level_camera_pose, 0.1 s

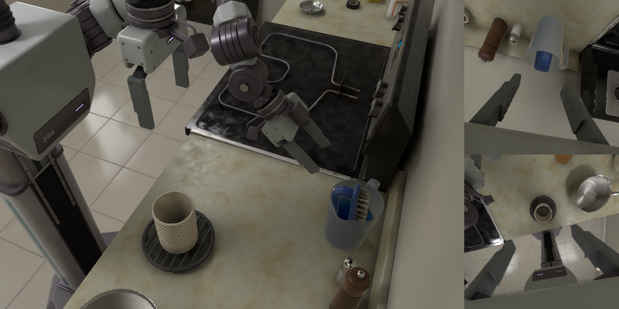R -108 396 490, 0 100 0, -40 0 -92, 104. L 188 606 557, 68 66 -31, 41 0 91, 72. Camera 853, 0 73 68, 100 0 0
R473599373500600500460500408104 L547651389568566469541500591072

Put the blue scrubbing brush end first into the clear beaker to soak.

R473599372500600500460500408104 L545649390568567470541499591073
